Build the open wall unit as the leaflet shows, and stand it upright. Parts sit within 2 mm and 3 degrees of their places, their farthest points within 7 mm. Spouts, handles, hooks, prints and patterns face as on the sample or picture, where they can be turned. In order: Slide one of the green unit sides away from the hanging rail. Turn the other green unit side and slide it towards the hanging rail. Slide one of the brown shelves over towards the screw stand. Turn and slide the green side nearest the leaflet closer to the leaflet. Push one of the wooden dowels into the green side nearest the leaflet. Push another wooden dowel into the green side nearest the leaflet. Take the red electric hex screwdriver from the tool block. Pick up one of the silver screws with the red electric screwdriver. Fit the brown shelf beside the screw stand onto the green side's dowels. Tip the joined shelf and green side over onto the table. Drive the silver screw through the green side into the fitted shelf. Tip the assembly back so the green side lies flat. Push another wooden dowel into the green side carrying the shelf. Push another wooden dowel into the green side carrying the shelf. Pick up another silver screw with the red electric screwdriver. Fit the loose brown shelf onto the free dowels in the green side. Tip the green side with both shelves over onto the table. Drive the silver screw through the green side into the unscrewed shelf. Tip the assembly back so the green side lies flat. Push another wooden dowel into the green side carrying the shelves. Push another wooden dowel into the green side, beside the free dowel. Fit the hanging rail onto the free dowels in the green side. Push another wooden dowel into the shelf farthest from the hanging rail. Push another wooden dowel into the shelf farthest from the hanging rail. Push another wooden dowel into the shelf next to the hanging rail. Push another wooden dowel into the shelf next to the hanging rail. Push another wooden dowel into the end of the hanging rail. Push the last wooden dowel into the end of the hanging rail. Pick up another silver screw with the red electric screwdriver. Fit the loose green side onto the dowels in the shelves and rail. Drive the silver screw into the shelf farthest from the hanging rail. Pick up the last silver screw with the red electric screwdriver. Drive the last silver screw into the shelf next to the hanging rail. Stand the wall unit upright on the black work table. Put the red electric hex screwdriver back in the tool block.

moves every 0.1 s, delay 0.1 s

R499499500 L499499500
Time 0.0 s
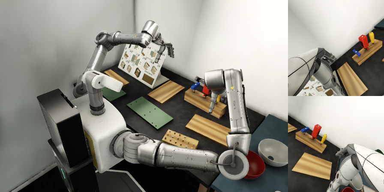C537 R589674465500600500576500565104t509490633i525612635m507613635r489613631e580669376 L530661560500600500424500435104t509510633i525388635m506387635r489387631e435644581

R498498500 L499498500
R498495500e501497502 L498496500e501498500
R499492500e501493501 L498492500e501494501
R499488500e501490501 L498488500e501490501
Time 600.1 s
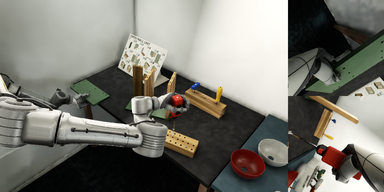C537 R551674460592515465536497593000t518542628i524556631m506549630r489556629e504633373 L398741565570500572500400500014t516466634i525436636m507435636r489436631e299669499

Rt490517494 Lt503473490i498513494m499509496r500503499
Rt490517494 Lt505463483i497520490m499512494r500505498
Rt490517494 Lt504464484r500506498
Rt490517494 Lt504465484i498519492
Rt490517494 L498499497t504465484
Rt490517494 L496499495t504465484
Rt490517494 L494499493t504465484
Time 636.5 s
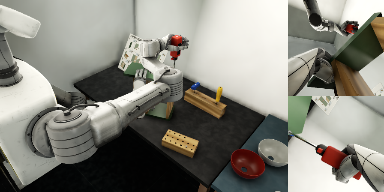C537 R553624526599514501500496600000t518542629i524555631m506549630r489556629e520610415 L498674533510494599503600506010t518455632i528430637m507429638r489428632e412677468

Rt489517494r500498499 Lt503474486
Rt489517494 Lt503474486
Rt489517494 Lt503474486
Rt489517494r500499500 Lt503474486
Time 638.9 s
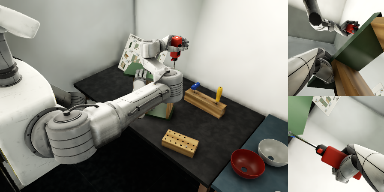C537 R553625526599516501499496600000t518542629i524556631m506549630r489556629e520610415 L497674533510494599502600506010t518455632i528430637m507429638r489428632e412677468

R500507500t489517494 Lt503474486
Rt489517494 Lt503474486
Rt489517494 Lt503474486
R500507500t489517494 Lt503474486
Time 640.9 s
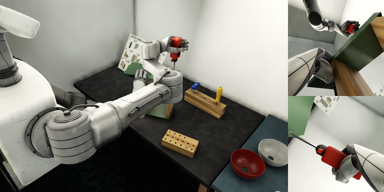C537 R553627526599515502499496600000t518542629i524556631m506549630r489555629e520611415 L497674533510494599502600506010t518455632i528430637m507429638r489428632e412677468

R500508500t489517494 Lt503474486
Rt489517494 Lt503474486
Rt489517494 Lt503474486
Rt489517494 Lt503474486
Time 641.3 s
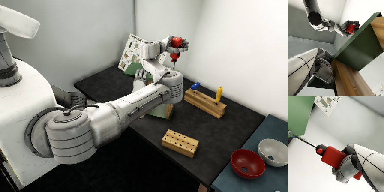C537 R553627526599515502499496600000t518542629i524556631m506549630r489555629e520611415 L497674533510494599502600506010t518455632i528430637m507429638r489428632e412677468

Rt489517494 Lt503474486
R501507500t489517494 Lt503474486
R501507500t489517494 Lt503474486
R500507500t489517494 Lt503474486
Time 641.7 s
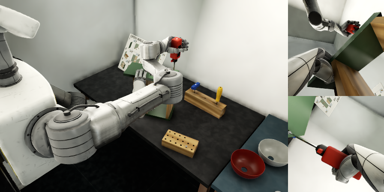C537 R553627526599515502499496600000t518542629i524556631m506549630r489555629e520612415 L497674533510494599502600506010t518455632i528430637m507429638r489428632e412677468

R500507500t489517494 Lt503474486
R500507500t489517494 Lt503474486
R500507500500504499500t489517494 Lt503474486
R500508500t489517494 Lt503474486
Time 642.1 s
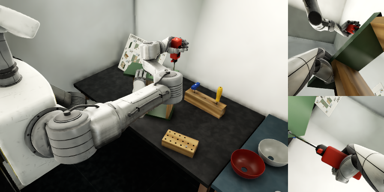C537 R553627526599515502498496600000t518542629i524555631m506549630r489555629e520612415 L497674533510494599502600506010t518455632i528430637m507429638r489428632e412677468

Rt489517494 Lt503474486
Rt489517494 Lt503474486
Rt489517494 Lt503474486
Rt489517494 Lt503474486
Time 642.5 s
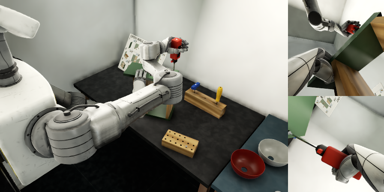C537 R553628526599516502499496600000t518542629i524555631m506549630r489555629e520612415 L497674533510494599502600506010t518455632i528430637m507429638r489428632e412677468

Rt489517494 Lt503474486
Rt489517494 Lt503474486
Rt489517494 Lt503474486
Rt489517494 Lt503474486
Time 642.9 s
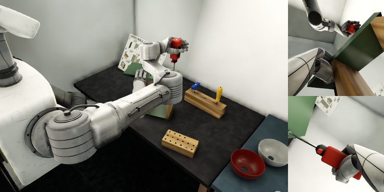C537 R553628526599515502498496600000t518542629i524555631m506549630r489555629e520612415 L497674533510494599502600506010t518455632i528430637m507429638r489428632e412677468

Rt489517494 Lt503474486
Rt489517494 Lt503474486
Rt489518494 Lt503474486
Rt489518494 Lt503474486
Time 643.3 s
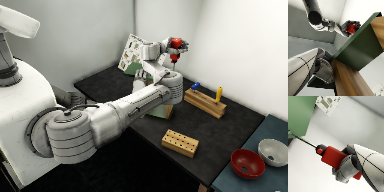C537 R553628526599515502498496600000t518542629i524555631m506549630r489555629e520612415 L497674533510494599502600506010t518455632i528430637m507429638r489428632e411677468

Rt490518493 Lt503474486
Rt490518493 Lt503474486
Rt490518493 Lt503474486
Rt489517494 Lt503474486
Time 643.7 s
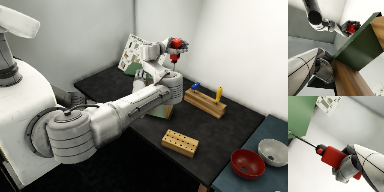C537 R553629526599515502498496600000t518542629i524555631m506549630r489555629e520612415 L497674533510494599502600506010t518455632i528430637m507429638r489428632e411677468

Rt489517494 Lt503474486
Rt489517494 Lt503474486
Rt489517494 Lt503474486
Rt489518494 Lt503474486
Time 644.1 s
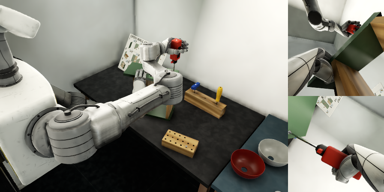C537 R553629526599515503498496600000t518542629i524555631m506549630r489555629e520612414 L497674533510494599502600506010t518455632i528430637m507429638r489428632e411677468

Rt490518493 Lt503474486
R501504500t490518493 Lt503474486
R501505500t490518493 Lt503474486
R500506500t489518493 Lt503474486
R500507500t489518493 Lt503474486
Rt489518493 Lt503474486
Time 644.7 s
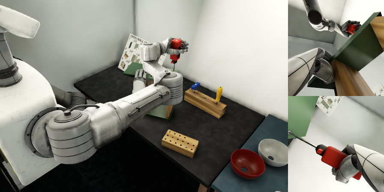C537 R553629526599515503497496600000t518542629i524555631m506549630r489555629e521612414 L497674533510494599502600506010t518455632i528430637m507429638r489428632e411677468

Rt489518494 Lt503474486
Rt489518494 Lt503474486
Rt490518493 Lt503474486
Rt490519493 Lt503474486
Rt490519493 Lt503474486
Rt489518493 Lt503474486
Rt490518493 Lt503474486
Rt490518493 Lt503474486
Rt489518493 Lt503474486
Rt489518493 Lt503474486
Rt489518493 Lt503474486
Rt489518493 Lt503474486
Rt489518493 Lt503474486
Rt489518493 Lt503474486
Rt489518494 Lt503474486
Rt489518494 Lt503474486
Rt489518493 Lt503474486
Rt490519493 Lt503474486
Rt490519493 Lt503474486
Rt489518493 Lt503474486
R500506500500503499500t489518493 Lt503474486
R500504500500501499500t489518493 Lt503474486
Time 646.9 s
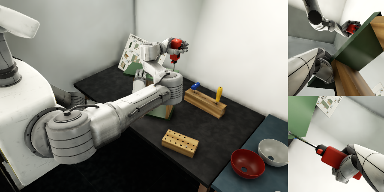C537 R553629526599516503498496600000t518541629i524555631m506549630r489555629e520612414 L497674533510494599502600506010t518455632i528430637m507429638r489428632e411677468

R501501501500501498500t489518493 Lt503474486
R500498501501500498500t489518494 Lt503474486
R500494501t489517494 Lt503474486
R500490500t489518494 Lt503474486
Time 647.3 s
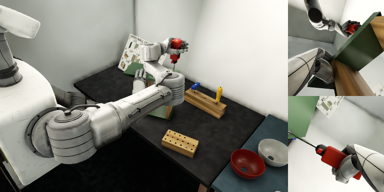C537 R553629526599515507493496600000t518542628i524555631m506549630r489555629e522612413 L497674533510494599502600506010t518455632i528429637m507429638r489428632e411678468

R500483500t489518493 Lt503474486
R499480499t489518494 Lt503474486
R499484499t489518494 Lt503474486
R500487499t489517494 Lt503474486
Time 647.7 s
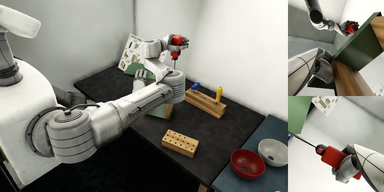C537 R553623527599514506495496600000t518542628i524555631m506549630r489556629e522610413 L497674533510494599502600506010t518455632i528429637m507429638r489428632e411678468

R500491500t489518493 Lt503474486
Rt489518493 Lt503474486
Rt489517494 Lt503474486
Rt489517494 Lt503474486
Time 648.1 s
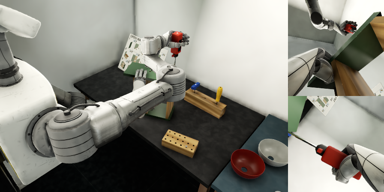C537 R553619527599514505495496600000t518542628i524555631m506549630r489556629e522608414 L497674533510494599502600506010t518455632i528429637m507429638r489428632e411678468

Rt489517494 Lt503474486
Rt489517494 Lt503474486
R500496499t489517494 Lt503474486
R500487499t489517494 Lt503474486
R501487492t489517494e506491495 Lt503474486
R503500479t489517494e515498486 Lt503474486
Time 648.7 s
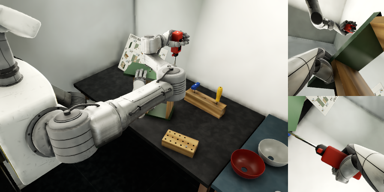C537 R553616526599514505495496600000t518542628i524555631m506549630r489556629e524605412 L497674533510494599502600506010t518455632i528429637m507429638r489428632e411678468

R505515468499501501500t489517494e521507475 Lt503474486
R507526461t489517494 Lt503474486
R507532459t489517494 Lt503474486
R507534459500502501500t489517494 Lt503474486
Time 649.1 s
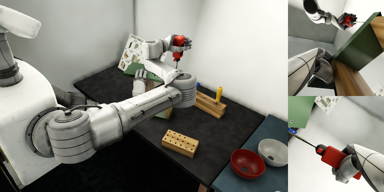C537 R555622514599514505496496600000t518542628i524555631m506549630r489556629e532608404 L497674533510494599502600506010t518455632i528429637m507429638r489428632e411678468

R507535459t489517494 Lt503474486
R507534459t489517494e514519470 Lt503474486
R507534459500502500500t489517494e513516468 Lt503474486
R506534459t489517494e510517471 Lt503474486
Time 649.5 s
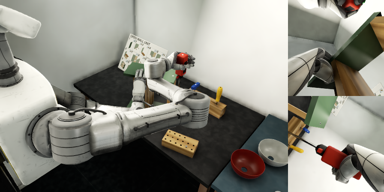C537 R558637496599515504497496600000t518542628i524555631m506549630r489556629e540617389 L498674533510494599502600506010t518455632i528429637m507429638r489428632e411678468

R506535460499502501500t489517494e509518469 Lt503474486
R506534459t489517494e507517470 Lt503474486
R506534459500502501500t489517494e506517468 Lt503474486
R507534459t489517494e504517469 Lt503474486
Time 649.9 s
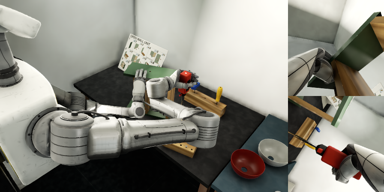C537 R561652478599515502499497600000t518542628i524555631m506549630r489556629e545624374 L498674533510494599502600506010t518455632i528429637m507429638r489428632e411677468

R507534460t489517494e503516468 Lt503474486
R506534460499502500500t489517494e502513469 Lt503474486
R505533461t489517494e501512472 Lt503474486
R505530464t489517494e500511473 Lt503474486
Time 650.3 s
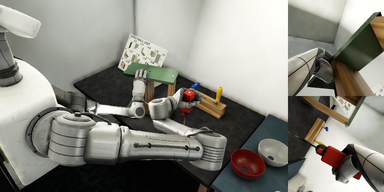C537 R565667460599515500500497600000t518542628i524555631m506549630r489556629e547631360 L498674533510494599502600506010t518455632i528429637m507429638r489428632e411677468

R505527471500501501500t489517494e499510478 L498506500t503474486
R503522481t489517494e497510488 Lt503474486
R501517490t489517494e497508495 Lt503474486
R499513496t489517494e497507500 Lt503474486
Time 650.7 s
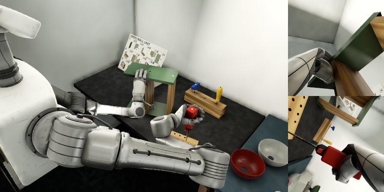C537 R567679447599515499501496600000t518542628i524555631m506549630r489556629e546635350 L498674533510494599502600506010t518455632i528430637m507429638r489428632e411677468

R499510500t489517494e498505503 Lt503474486
R499507501t489517494 Lt503474486
R499504501t489517494 Lt503474486
Rt489517494 Lt503474486
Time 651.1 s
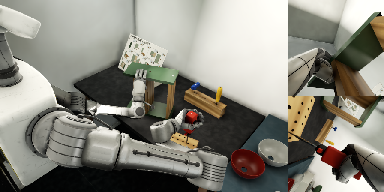C537 R567684446599515499502497600000t518542628i524555631m506549630r489556629e545637349 L498674533510494599502600506010t518455632i528429637m507429638r489428632e411677468

Rt489517494 Lt503474486
Rt489517494 Lt503474486
Rt489517494 Lt503474486
Rt489517494 Lt503474486
Rt489517494 Lt503474486
R498499501t489517494 Lt503474486
Rt489517494 Lt503474486
Rt489517494 Lt503474486
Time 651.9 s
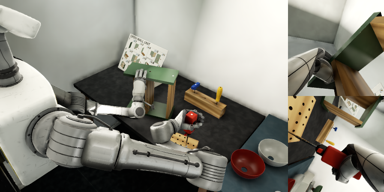C537 R567685446599515499502497600000t518542628i524555631m506549630r489556629e545638350 L498674533510494599502600506010t518455632i528429637m507429638r489428632e411677468

R499498501t489517494 Lt503474486
Rt489517494 Lt503474486
Rt489517494 Lt503474486
Rt489517494 Lt503474486
Rt489517494 Lt503474486
Rt489517494 Lt503474486
Rt489517494 Lt503474486
Rt489517494 Lt503474486
Rt489517494 Lt503474486
Rt489517494 Lt503474486
R500501501501500499500t489517494 Lt503474486
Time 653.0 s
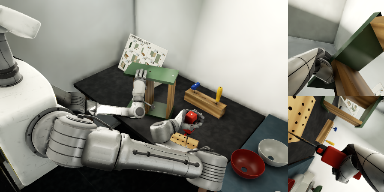C537 R567685446599515499502497600000t518542628i524555631m506549630r489556629e545638350 L498674533510494599502600506010t518455632i528429637m507429638r489428632e411677468

R501503501502500498500t489517494 Lt503474486
R501504501t489517494 Lt503474486
R500503501t489517494 Lt503474486
R499503501500500500500t489517494 Lt503474486
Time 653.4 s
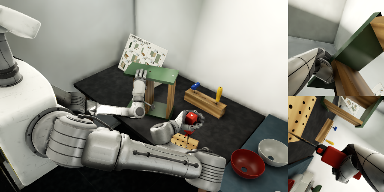C537 R568686447599513499502495600000t518542628i524555631m506549630r489556629e545639350 L498674533510494599502600506010t518455632i528429637m507429638r489428632e411677468

R499502501t489517494 Lt503474486
R498501501t489517494 Lt503474486
Rt490517494 Lt503474486
R498501500t490517494i498490496 Lt503474486
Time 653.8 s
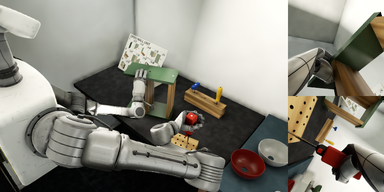C537 R568687447599513499502495600000t518542628i524555631m506549630r489556629e544640350 L498674533510494599502600506010t518455632i528430637m507429638r489428632e411677468

R498501499t490517494 Lt503474486
R500501499t490517495 Lt503474486
R501501500t490517494i499489495 Lt503474486
R501501501t490517494 Lt503474486
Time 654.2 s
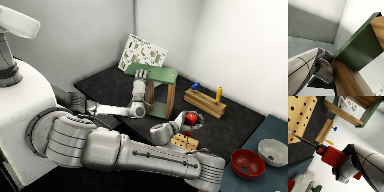C537 R568687446599514499502495600000t518542628i523555631m506549630r489555629e544640350 L498674533510494599502600506010t518455632i528430637m507429638r489428632e411677468

R500501502t490517494i499490496 Lt503474486
R499501502t490517494i499492497 Lt503474486
R498501501t490517494 Lt503474486
R498503500t490517494 Lt503474486
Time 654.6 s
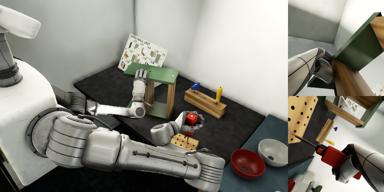C537 R568688447599513499502495600000t518542628i524555631m506549630r489556629e544640350 L498674533510494599502600506010t518455632i528430637m507429638r489428632e411677468

R499504500t490517494i498492497 Lt503474486
Rt490517494 Lt503474486
Rt490517494r500498499 Lt503474486
R499500500t490517494 Lt503474486
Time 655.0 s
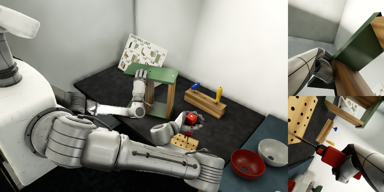C537 R568688447599514499502495600000t518542628i524555631m506549630r489556629e544640350 L498674533510494599502600506010t518455632i528430637m507429638r489428632e412677468

R499497500t490517494i498491496 Lt503474486
R500493501t490517494r500499500 Lt503474486
R499488501t489517494 Lt503474486
R498484501t489517494i499491496e503492501 Lt503474486
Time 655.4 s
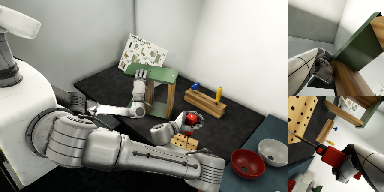C537 R568687447599514499502495600000t518542628i524555631m506549630r489555629e544640350 L498674533510494599502600506010t518455632i528429637m507429638r489428632e411678468

R499481501t489517494e504489501 Lt503474486
R500480501t489517494i499491497r500498499e505488500 Lt503474486
R499480500t489517494i498492497 Lt503474486
R499482500t489517494i498492497 Lt503474486
